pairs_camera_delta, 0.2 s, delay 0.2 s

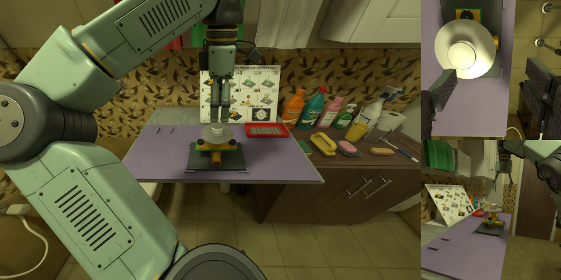R 23 -87 384, 1 76 65, -1 65 -76, 75. Base. Camera 439, 0 -76 -65

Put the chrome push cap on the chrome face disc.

position x=+0 y=+9 z=-19 rotation rx=-0.4 ry=+0.0 rz=+0.0 | base forward=+0 left=+0 turn_left=+0.0
